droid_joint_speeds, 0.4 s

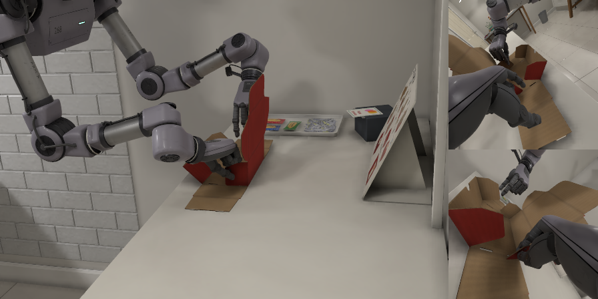R joints 8 -2 98 51 -68 -69, 533 -101 40, 35 31 -89, 39 81 43, 0, tips 13 40 123, 20 48 125, 5 45 63, -12 43 56, -28 40 51. L joints 24 -1 92 39 -111 -74, 502 163 75, 0 0 -100, 1 100 0, 44, tips 25 -9 125, 25 -93 125, 5 -42 78, -11 -40 68, -27 -38 60. Torso joints 477. Base. Camera 931 -1390 588, -29 90 -34, 96 28 -8

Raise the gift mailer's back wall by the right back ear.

[0.00, 0.00, 0.00, 0.00, 0.00, 0.00, 1.00, 0.004, 0.002, -0.001, 0.000, -0.001, -0.003, 0.000, 0.000, 0.000, 0.000, 0.000, 0.000, 0.000, 0.000, 0.000, 0.00, 0.00, 0.00, 0.00, 0.00, 0.00, 0.70, 0.023, -0.200, -0.123, 0.009, -0.094, -0.060, 0.000, -0.266, 0.045, -0.023, -0.260, 0.064, -0.042, -0.208, 0.069, 0.000, 0.000, 0.000, 0.000]
